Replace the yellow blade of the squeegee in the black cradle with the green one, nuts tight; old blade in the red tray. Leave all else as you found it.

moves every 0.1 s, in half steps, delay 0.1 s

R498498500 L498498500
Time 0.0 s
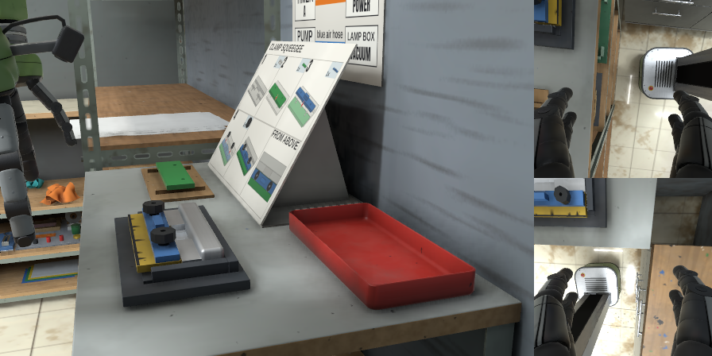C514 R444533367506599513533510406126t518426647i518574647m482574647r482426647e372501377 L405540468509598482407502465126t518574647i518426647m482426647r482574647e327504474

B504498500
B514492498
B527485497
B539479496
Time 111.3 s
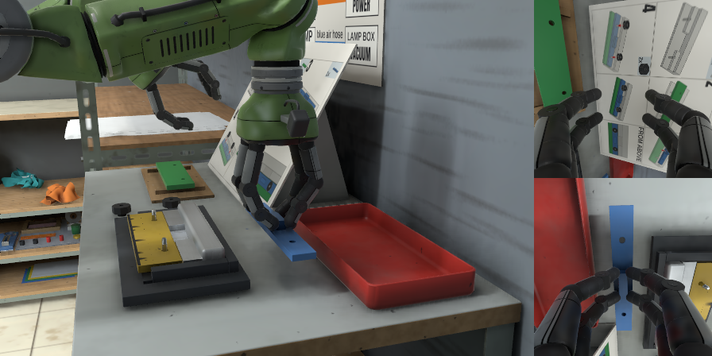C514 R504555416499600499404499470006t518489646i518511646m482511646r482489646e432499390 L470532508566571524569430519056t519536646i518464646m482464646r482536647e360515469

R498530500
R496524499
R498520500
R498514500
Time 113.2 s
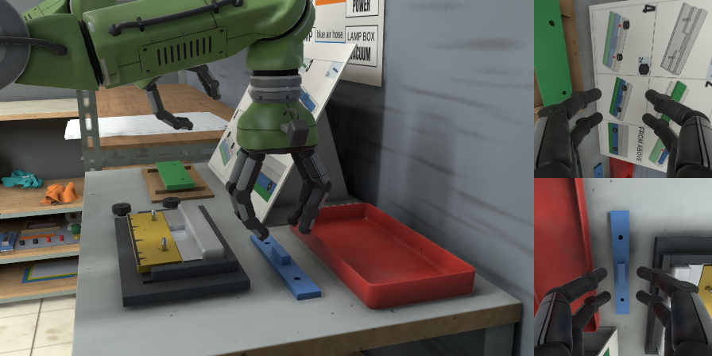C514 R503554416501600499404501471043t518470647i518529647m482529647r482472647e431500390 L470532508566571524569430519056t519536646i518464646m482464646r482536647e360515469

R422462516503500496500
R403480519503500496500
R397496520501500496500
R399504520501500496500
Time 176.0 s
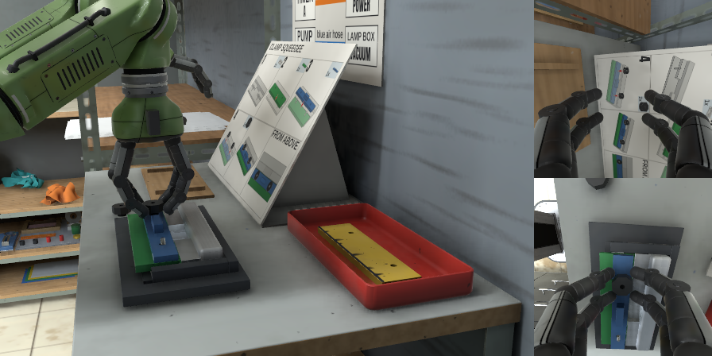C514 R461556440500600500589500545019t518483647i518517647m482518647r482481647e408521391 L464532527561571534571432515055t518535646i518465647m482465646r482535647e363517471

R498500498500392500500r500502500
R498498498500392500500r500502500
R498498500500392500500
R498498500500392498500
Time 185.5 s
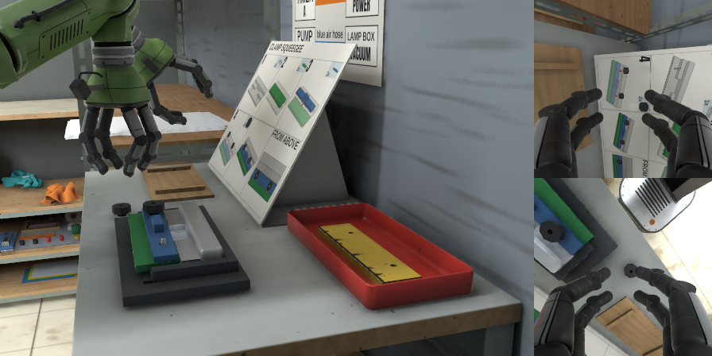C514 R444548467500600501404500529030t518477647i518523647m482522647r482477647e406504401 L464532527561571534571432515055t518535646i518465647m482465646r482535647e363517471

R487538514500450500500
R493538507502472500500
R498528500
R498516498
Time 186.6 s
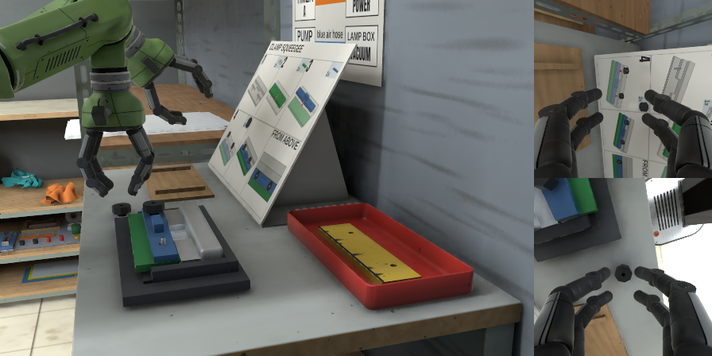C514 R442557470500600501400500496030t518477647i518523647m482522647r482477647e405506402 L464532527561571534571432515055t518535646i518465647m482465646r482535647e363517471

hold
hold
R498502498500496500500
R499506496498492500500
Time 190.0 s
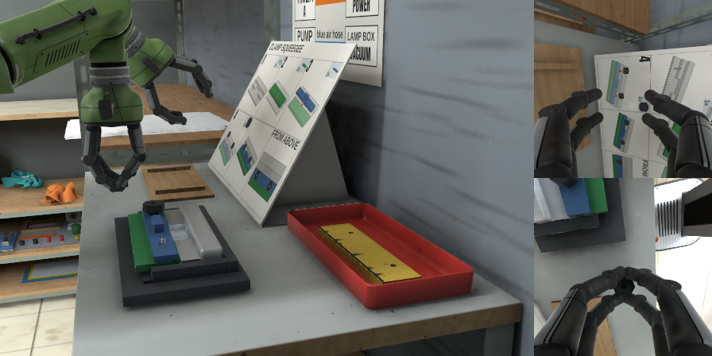C514 R442554469500600500402500482000t520497646i518508646m482504645r482497646e405505402 L464532527561571534571432515055t518535646i518465647m482465646r482535647e363517471

R531460430498422502500
R538484415498404502500
R541496408498398500500
R541500408498396500500
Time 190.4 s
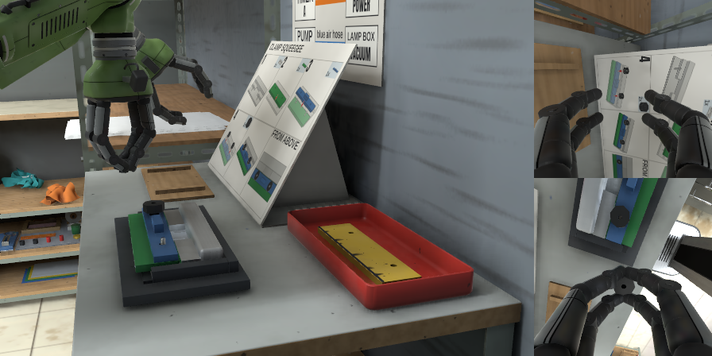C514 R448545455500600500426500432000t520498646i518508646m482504645r482497646e404499394 L464532527561571534571432515055t518535646i518465647m482465646r482535647e363517471

R541500410498396500500e489488461
R540500412500396500500e492500468
R541500410498396500500e492506474
R541502410498398500500e494504479
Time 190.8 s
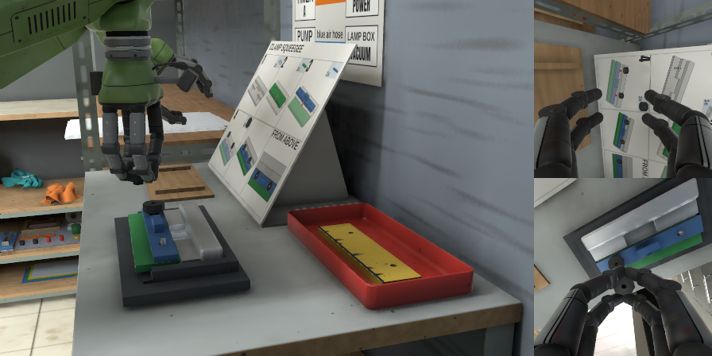C514 R458544435500600501496501400000t520498646i518508646m482504645r482497646e401496385 L464532527561571534571432515055t518535646i518465647m482465646r482535647e363517471

R538504413498402500500e497502483
R535506421498410500500e499498486
R527516438498428500500
R518526458498450500500
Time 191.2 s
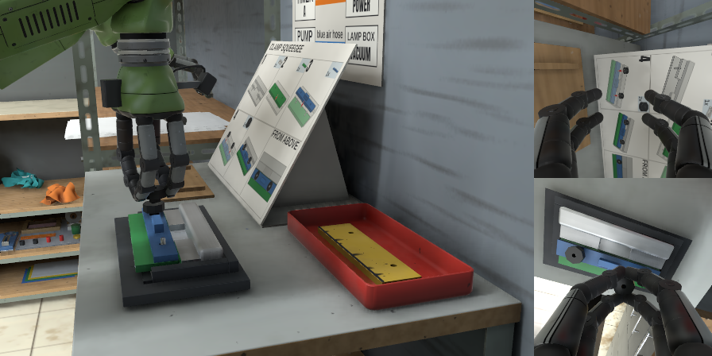C514 R467545417500600500564500423000t520498646i518508646m482504645r482497646e400497380 L464532527561571534571432515055t518535646i518465647m482465646r482535647e363517471

R508526477498474500500
R501518492
R498510500500500498500
hold
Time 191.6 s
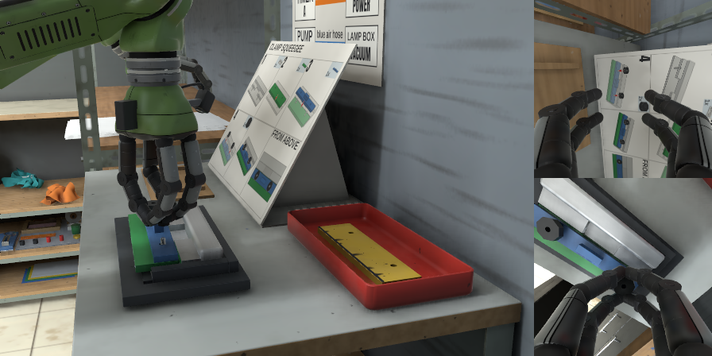C514 R469551411499600499581500441000t520498646i518508646m482504645r482497646e400498379 L464532527561571534571432515055t518535646i518465647m482465646r482535647e363517471

hold
hold
hold
R498506500
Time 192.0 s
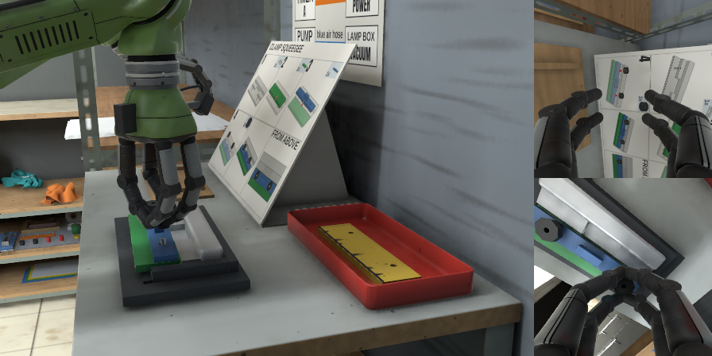C514 R469551411500600500580500440000t520498646i518508646m482504645r482497646e400498379 L464532527561571534571432515055t518535646i518465647m482465646r482535647e363517471

R496512497
R496514497
R496514497
R498512500
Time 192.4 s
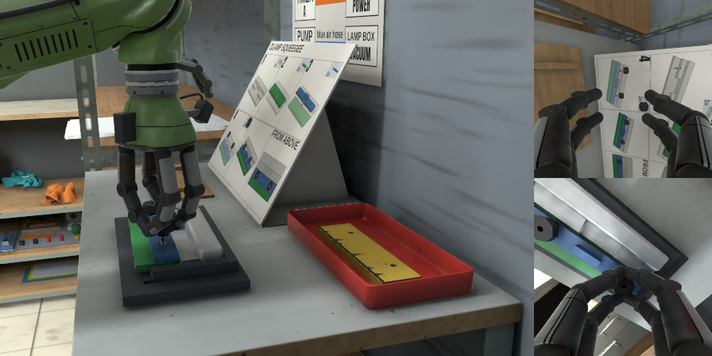C514 R469554411500600500580500440000t520498646i518508646m482504645r482497646e399499379 L464532527561571534571432515055t518535646i518465647m482465646r482535647e363517471

R498510500
hold
hold
R498500498500516500500
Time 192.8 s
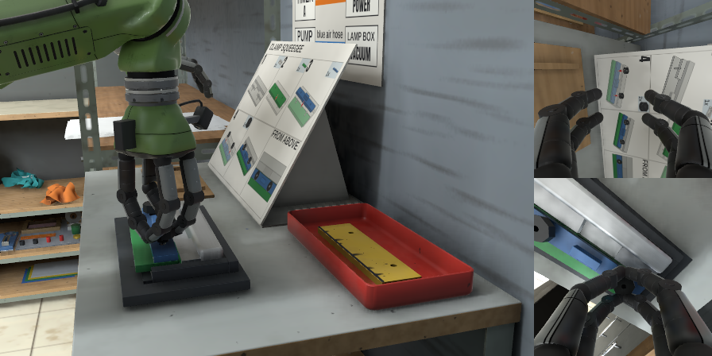C514 R469555411500600500580500440000t520498646i518508646m482504645r482497646e399500379 L464532527561571534571432515055t518535646i518465647m482465646r482535647e363517471

R498500498500538500500
R498500498500566500500
R498500498500590500500
R498500498500600500500
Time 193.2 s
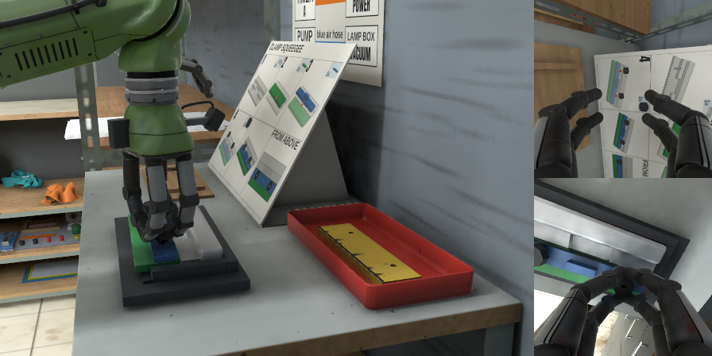C514 R469555411500600500553500415000t520498646i518508646m482504645r482497646e399501379 L464532527561571534571432515055t518535646i518465647m482465646r482535647e363517471

R498500498500602500500
R498500498500604500500
R498500498500604500500
R498502498500602500500
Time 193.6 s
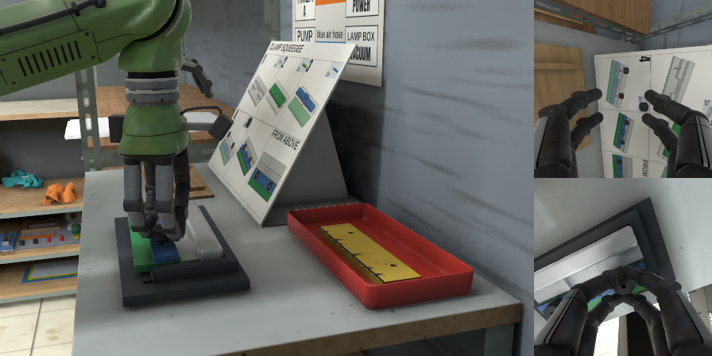C514 R469555411500600500477500403000t520498646i518508646m482504645r482497646e400505379 L464532527561571534571432515055t518535646i518465647m482465646r482535647e363517471

R496502497500602500500
R496500497500604500500
R496500497500604500500t498508495i500486494r500513493
R496502497500602502500t498510495i500485493r500514493
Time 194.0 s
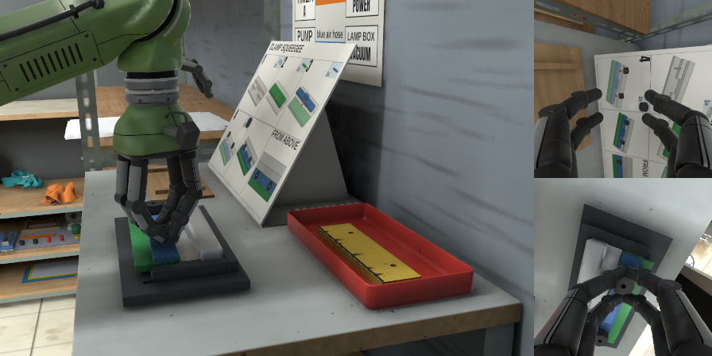C514 R469555411501600500415501448000t520498646i518508646m482504645r482497646e400509379 L464533527561571534571432515055t518535646i518465647m482465646r482535647e363517471

R496500497500602502500
R496500497500602500500
R496502499500604500500
R494500499500602502500
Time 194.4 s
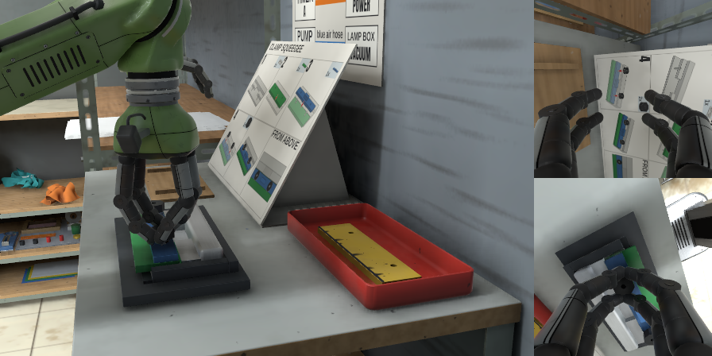C514 R469555411501600500403501523000t520497646i518507646m482504645r482497646e401512380 L464533527561571534571432515055t518535646i518465647m482465646r482535647e363517471

R494500499500602502500
R496502499500604500500
R494500499502602500500
R494500499502602500500
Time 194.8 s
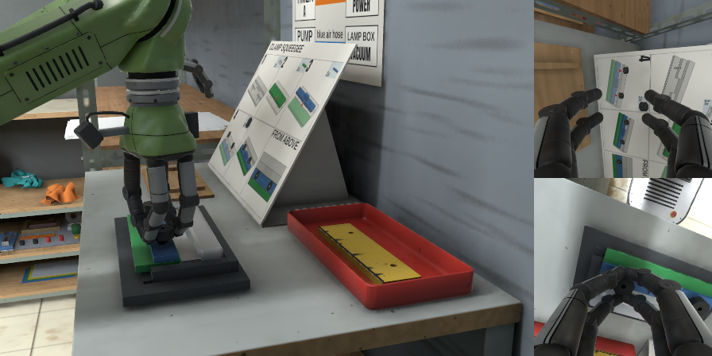C514 R469555411501600500448501585000t520497646i518507646m482504645r482497646e402515380 L464532527561571534571432515055t518535646i518465647m482465646r482535647e363517471

R496502499500602500500
R496500501500602502500
R496500501502602500500
R496500501502602500500
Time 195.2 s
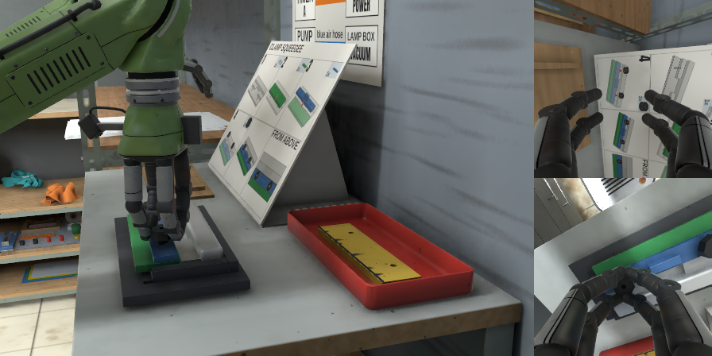C514 R469556411500600500523500597000t520497646i518507646m482504645r482497646e403518381 L464532527561571534571432515055t518535646i518465647m482465646r482535647e363517471

R496500501500604500500
R498500502500602500500t499509495r500513493
R498500502500602500500
R498500502500602500500
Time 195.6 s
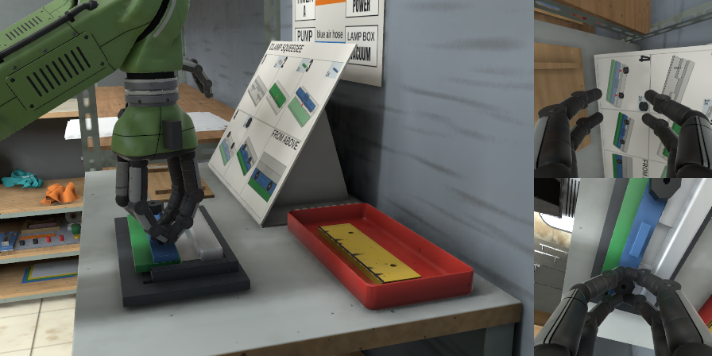C514 R469556411500600500585500552000t520498646i518508646m482504645r482497646e403521381 L464532527561571534571432515055t518535646i518465647m482465646r482535647e363517471

R498500500502602500500
R498500500502604500500
R498500500500596500500
R498500500500558500500
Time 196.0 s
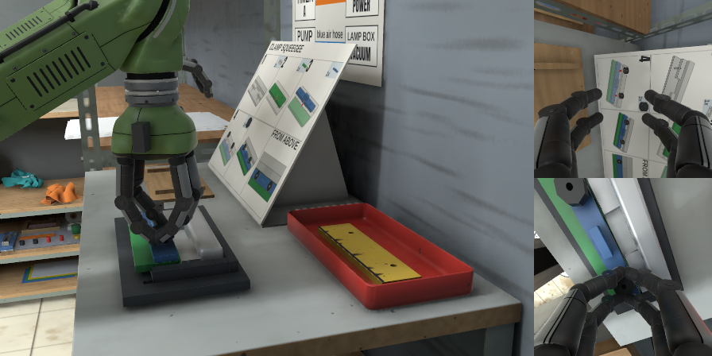C514 R469556411500600500597500477000t520498646i518508646m482504645r482497646e404521381 L464532527561571534571432515055t518535646i518465647m482465646r482535647e363517471

R500500500500520500500
hold
hold
hold
R498500500500496500500t499503498i500491496m500494497r500507496
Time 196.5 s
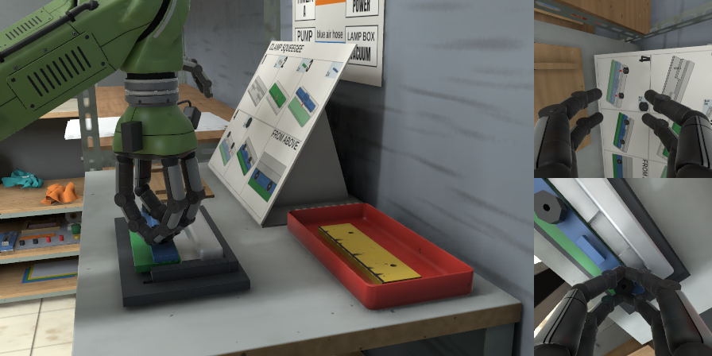C514 R469556411500600500592500461000t520498646i518508646m482504645r482497646e404521381 L464532527561571534571432515055t518535646i518465647m482465646r482535647e363517471

R498500500500486500500t499494500i500501499m500504500r500496499
R498500500500470500500t499487500i500508500m500512501r500488500
R498500500500438500500t499487501i500508501m500513502r500487501
R498500500500408500500t498488501i500508501m500514502r500487501
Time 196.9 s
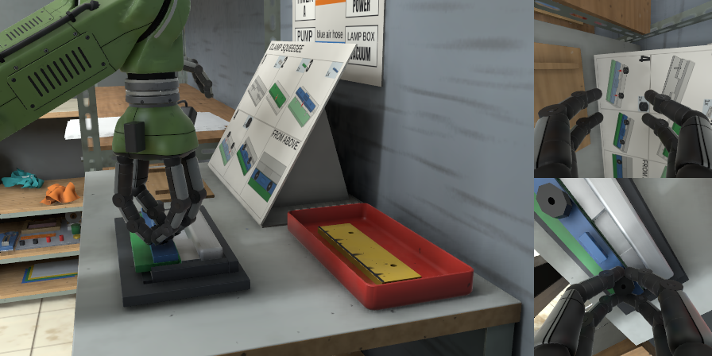C514 R469556411500600500596500471001t520492645i518510646m482506644r482494645e403521381 L464532527561571534571432515055t518535646i518465647m482465646r482535647e363517471

R498500500500396500500t499495501i500506501m500510502r500494501
R498498500500392498500t499500500i500502500m500503500r500499500
R500498500500392498500t500502500i500499500m500499500
R500498498500392500500m500497500
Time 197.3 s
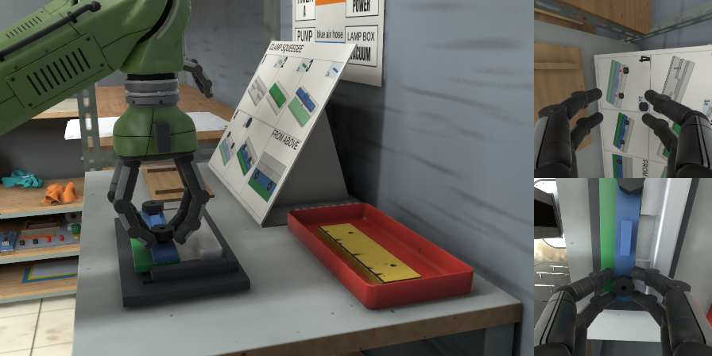C514 R469556411500600500589500545020t518482647i518518647m482519647r482482646e403519381 L464532527561571534571432515055t518535646i518465647m482465646r482535647e363517471

R498498498500392500500
R498500500500392500500
R498500500500392500500
R498498500500392500500
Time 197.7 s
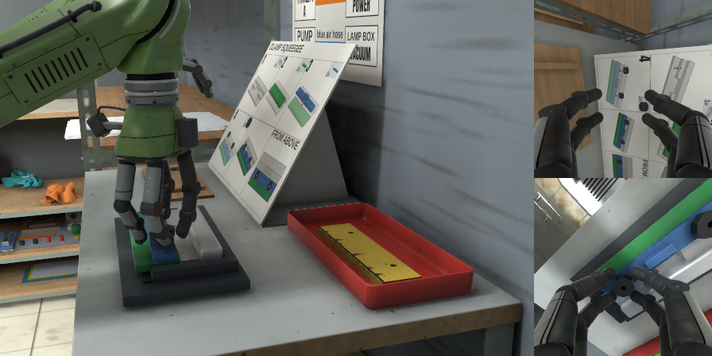C514 R469556411500600500527500596017t518483647i518516647m482517647r482483646e402516380 L464532527561571534571432515055t518535646i518465647m482465646r482535647e363517471

R498498498500392500500
R498500498500392500500
R498500500500392500500
R498498500500392500500
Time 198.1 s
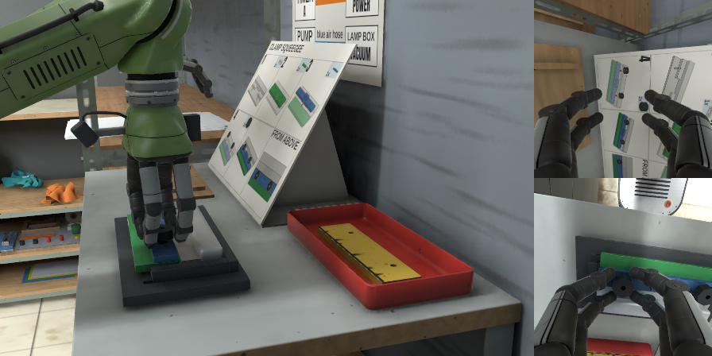C514 R469556411500600500448500585017t518484647i518516647m482516647r482483646e401513380 L464532527561571534571432515055t518535646i518465647m482465646r482535647e363517471

R498498500500392500500
R498498500500392498500
R498500500500392498500
R498498498500392500500
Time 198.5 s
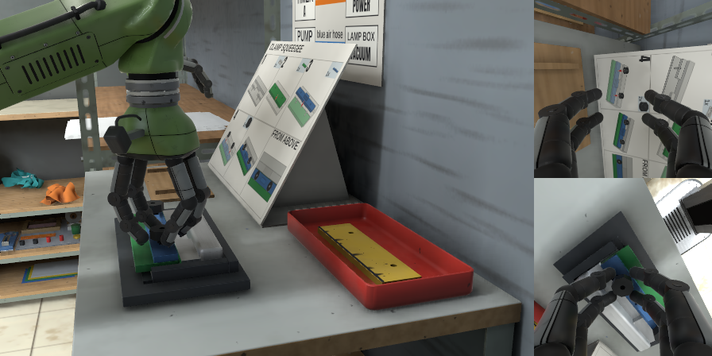C514 R469556411500600500402500519017t518484647i518516647m482516647r482483646e400509380 L464532527561571534571432515055t518535646i518465647m482465646r482535647e363517471

R498498498500392500500
R498500500500392500500
R498500500500392500500
R498498500500392500500
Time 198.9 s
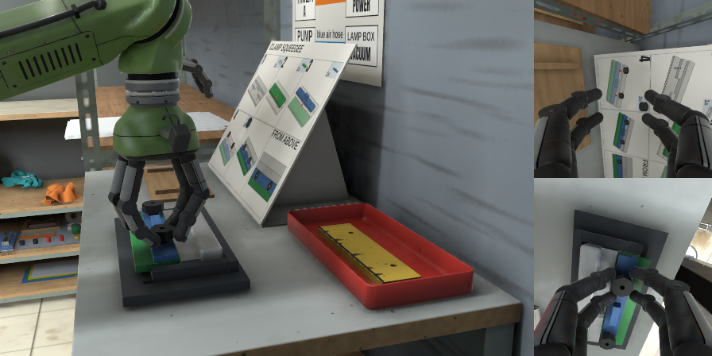C514 R469556411500600500420500440017t518484647i518516647m482516647r482483646e400506379 L464532527561571534571432515055t518535646i518465647m482465646r482535647e363517471

R498498500500392498500
R498498498500390498500
R498498498502392500500
R498500498500400500500
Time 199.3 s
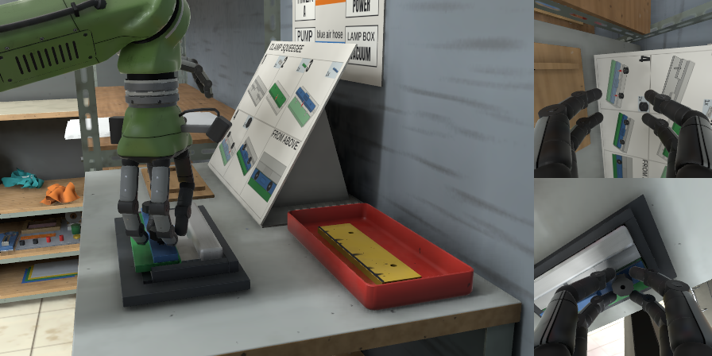C514 R469556411500600500490500400017t518484647i518516647m482516647r482483646e399502379 L464532527561571534571432515055t518535646i518465647m482465646r482535647e363517471

R498500500500438500500
R498500500500478500500
hold
hold
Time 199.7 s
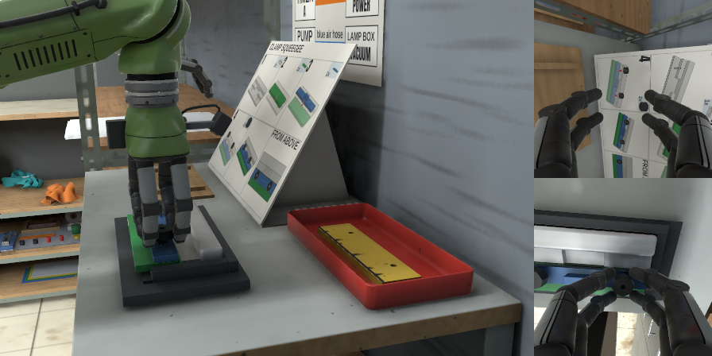C514 R469556411500600500538500407017t518484647i518516647m482516647r482483646e399500379 L464532527561571534571432515055t518535646i518465647m482465646r482535647e363517471

R498498500500502500500t500503500i500497500m500497500r500502500
R498496500500504500500t500505500i500495500m500494500r500504500
Rt500505500i500495500r500504500
R500496498500502500500t500505500i500495500m500494500r500504500
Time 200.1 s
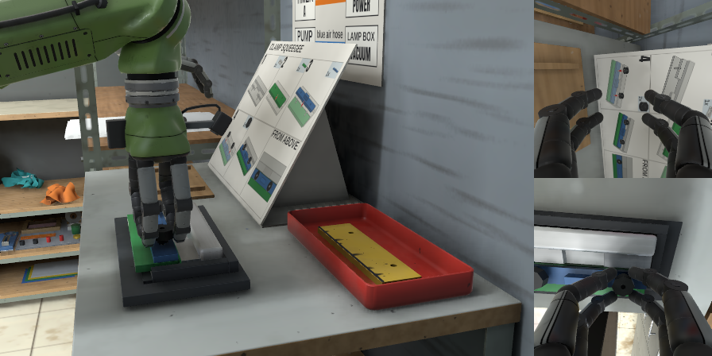C514 R469556411500600500537500407012t518486647i518514647m482514647r482485646e399500379 L464532527561571534571432515055t518535646i518465647m482465646r482535647e363517471

R500498498500504500500t500505500i500494500m500494500r500504501
R498500500500508500500t500506500i500494500m500494500r500504501
R498500500500520500500t500506499i500494499m500494499r500505500
R498500500500536500500i500495499r500507499
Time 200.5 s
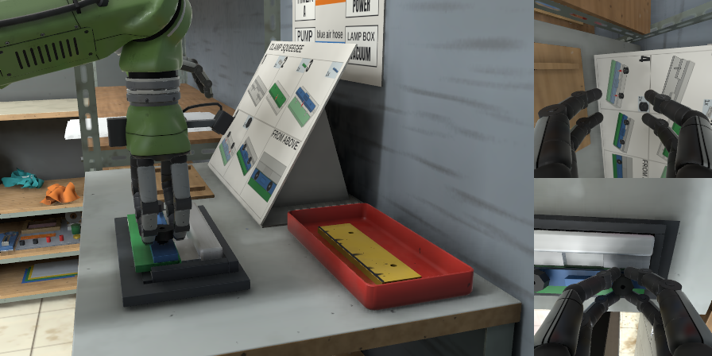C514 R469555411500600500533500406002t518491647i518509647m482509648r482489647e399500379 L464532527561571534571432515055t518535646i518465647m482465646r482535647e363517471

R498502500500566500500t500506497i500492497m500491496r500508497
R498502500500594500500t500512494i500483492m500482491r500516492
R498500498500606500500t500518491i500475486m500473485r500524487
R498500500500606500500t500518490i500474485m500473484r500524486
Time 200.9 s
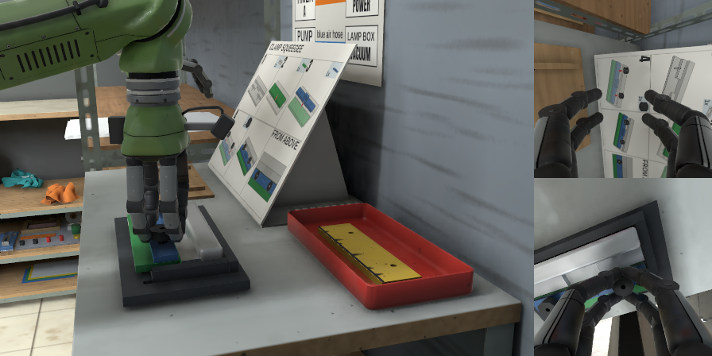C514 R469556411500600500486500401000t519493647i518507647m482507647r482493647e400503379 L464532527561571534571432515055t518535646i518465647m482465646r482535647e363517471

R498498500500606498500m500475486r500523487
R498498500500606498500t499516492i500477487
R500498500500608500500t499515492
R500498500500608500500
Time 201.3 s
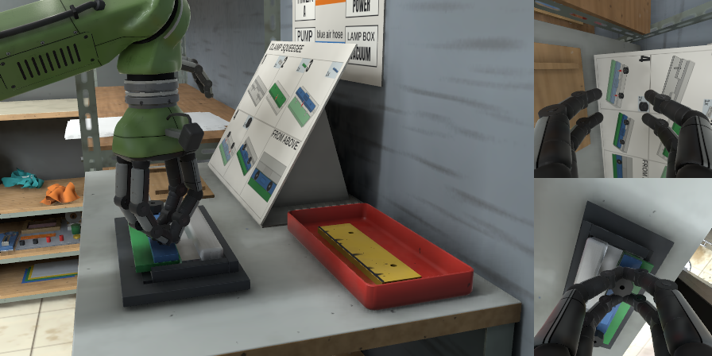C514 R469556411500600500418500442000t520496645i518504646m482504646r482495645e400507379 L464532527561571534571432515055t518535646i518465647m482465646r482535647e363517471

R498498500500606500500
R498498500500606500500
R498498498500606500500
R498496498500606500500
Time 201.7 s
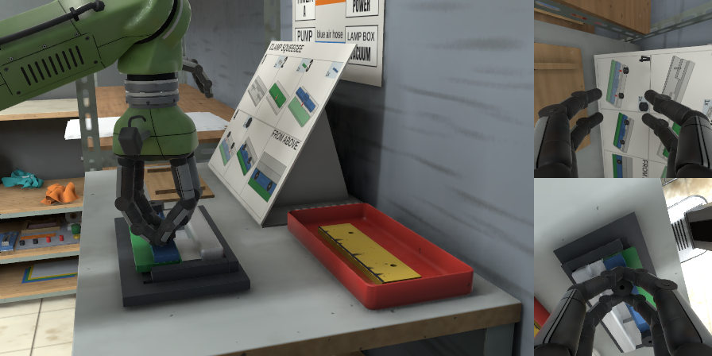C514 R469556411500600500402500520000t520496645i518504646m482503646r482495645e400511380 L464532527561571534571432515055t518535646i518465647m482465646r482535647e363517471

R498498500500606500500
R498498500500608500500
R498498500500608500500
R498498500500606500500
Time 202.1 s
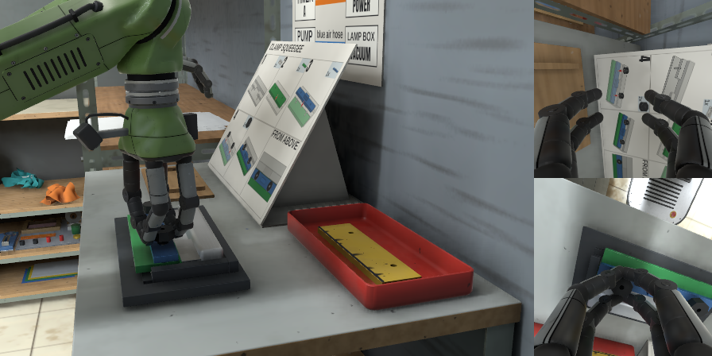C514 R469556411500600500448500585000t520496645i518504646m482503646r482495645e401514380 L464532527561571534571432515055t518535646i518465647m482465646r482535647e363517471

R498498500500606500500
R496498497502606500500
R496498499502606500500
R496498499500608500500
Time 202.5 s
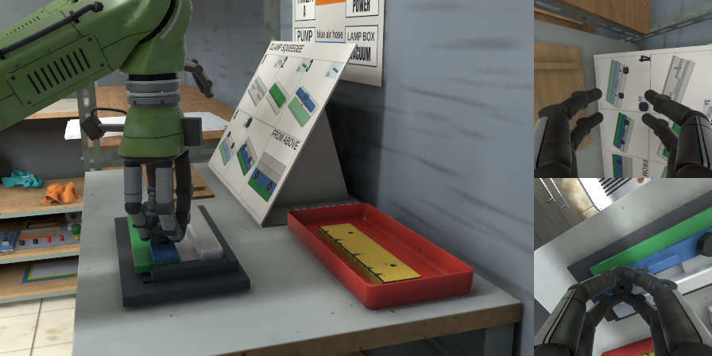C514 R469556411500600500526500597000t520496645i518504646m482504646r482495645e402517380 L464532527561571534571432515055t518535646i518465647m482465646r482535647e363517471

R496498499500606500500
R496498499500606500500
R496498499500606500500
R496498501500606500500
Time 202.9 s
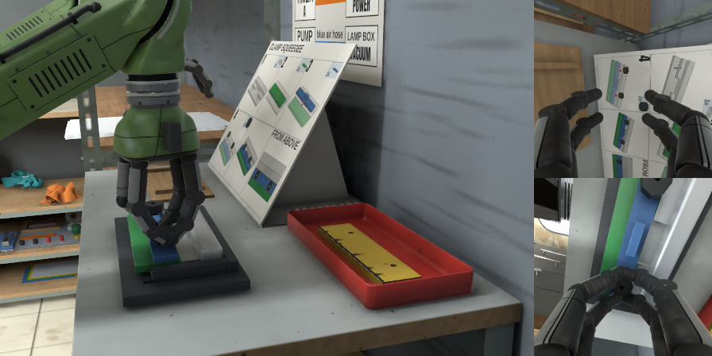C514 R469556411500600500589500546000t520497645i518504646m482504646r482495645e403520381 L464532527561571534571432515055t518535646i518465647m482465646r482535647e363517471

R496498501500606500500
R496498499500598500500
R496498499500560500500
R496498499500522500500
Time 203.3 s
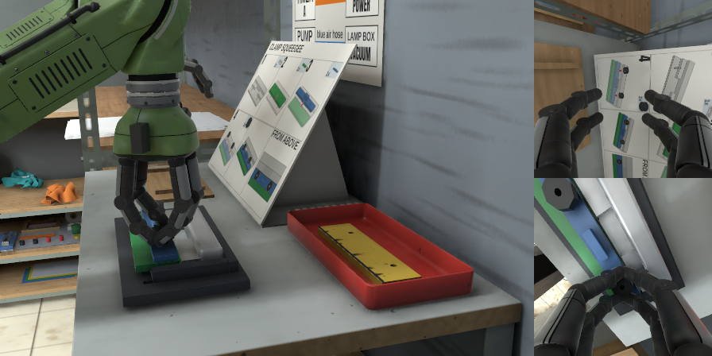C514 R469556411500600500595500470000t520497645i518504646m482504646r482495645e404522381 L464532527561571534571432515055t518535646i518465647m482465646r482535647e363517471

hold
hold
Rr500521488
R496498499500494500500t498508495i500485491m500485491r500514492
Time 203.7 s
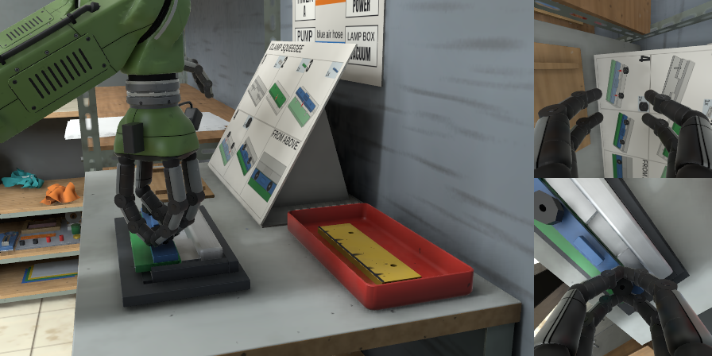C514 R469556411500600500592500460000t520497645i518504646m482504646r482495645e404522381 L464532527561571534571432515055t518535646i518465647m482465646r482535647e363517471

R496498499500484500500t499496499i500500497m500500497r500500498
R496498499500472500500t499488501i500511500m500511500r500491501
R496498499500440500500t499487502i500512501m500513501r500490501
R496496499500406500500t498488503i500511502m500513502r500490502
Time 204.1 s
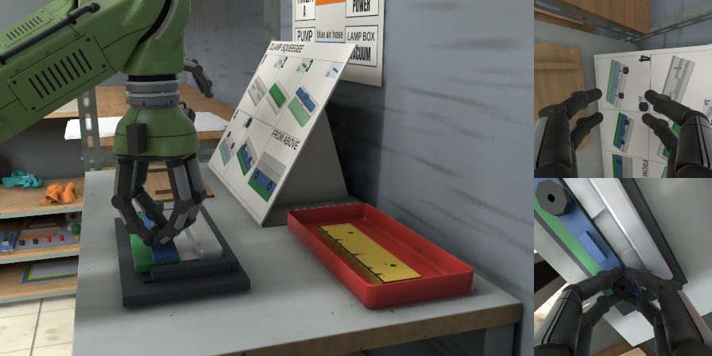C514 R469556411500600500597500476004t520490645i518510645m482509645r482490645e403521381 L464532527561571534571432515055t518535646i518465647m482465646r482535647e363517471

R498498500500392500500t499495501i500507501m500510501r500494501
R500500500500392500500t499500500i500502500m500503500r500498500
R500500498500392500500i500499500m500499500r500501500
R498498498500392500500m500497500r500501500
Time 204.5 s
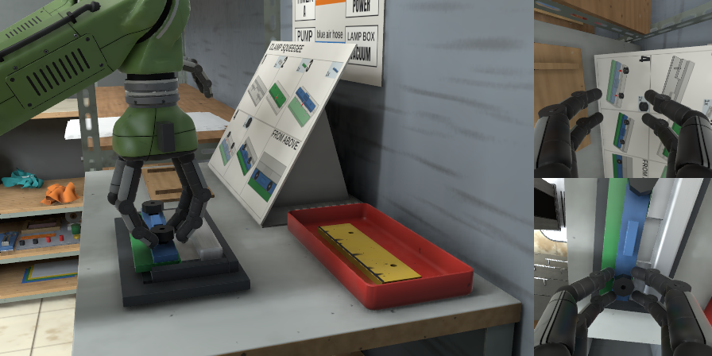C514 R469556411500600500584500554019t518483647i518518647m482519647r482483647e403519381 L464532527561571534571432515055t518535646i518465647m482465646r482535647e363517471

R498498500500392500500
R498500500500392500500
R498500500500392500500
R498498500500392500500
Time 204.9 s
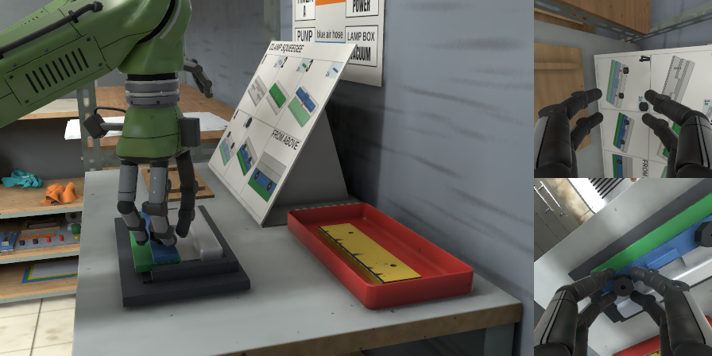C514 R469556411500600500517500599017t518483647i518517647m482517647r482483647e402516380 L464532527561571534571432515055t518535646i518465647m482465646r482535647e363517471

R498498498500392500500
R498500498500392500500
R498500500500392500500
R498498500500392500500
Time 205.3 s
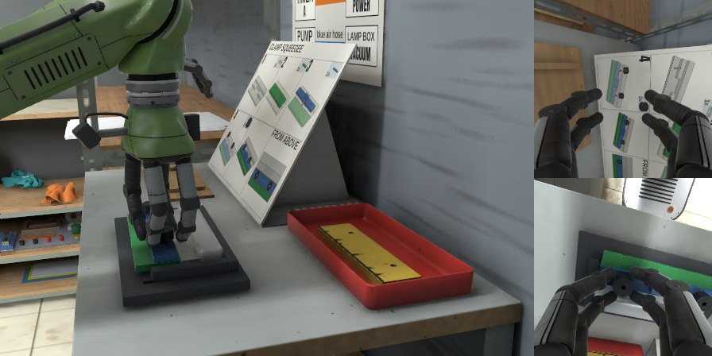C514 R469556411500600500439500579017t518483647i518517647m482516647r482484647e401513380 L464532527561571534571432515055t518535646i518465647m482465646r482535647e363517471

R498498500500392498500
R498498500500392498500
R498498500500392500500
R498498498500392500500
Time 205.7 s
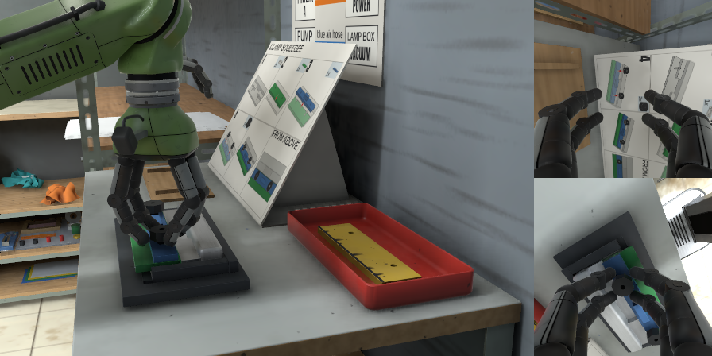C514 R469556411500600500400500508017t518483647i518517647m482516647r482484647e400510380 L464532527561571534571432515055t518535646i518465647m482465646r482535647e363517471

R498500498500392500500
R498500500500392500500
R498500500500392500500
R498498500500392498500
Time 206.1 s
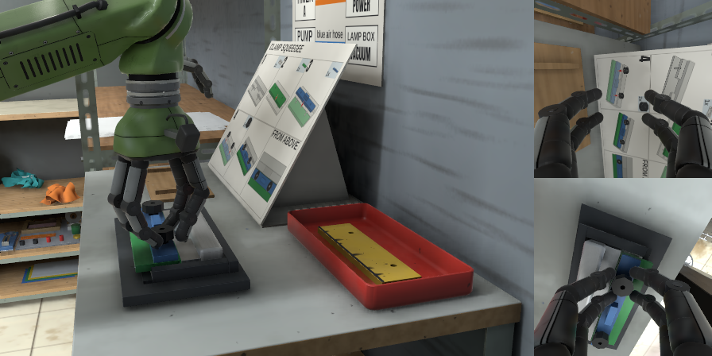C514 R469556411499600500427499432017t518483647i518517647m482516647r482484647e400506379 L464532527561571534571432515055t518535646i518465647m482465646r482535647e363517471

R498498500502392498500
R498498498500392500500
R498500498500392500500
R498500500500400500500
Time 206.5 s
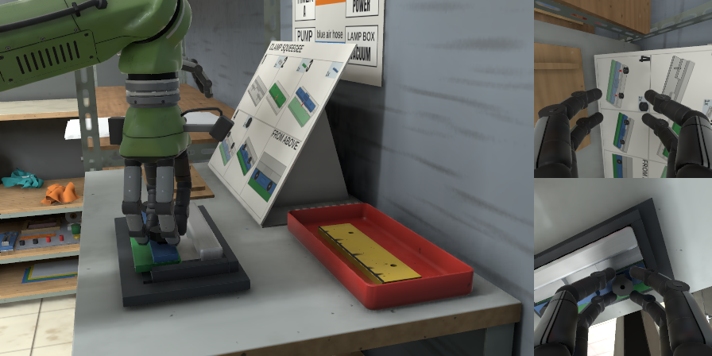C514 R469556411500600500500500400017t518483647i518517647m482516647r482484647e399503379 L464532527561571534571432515055t518535646i518465647m482465646r482535647e363517471

R498498500500438500500
R498498500
hold
R498500498500500500500
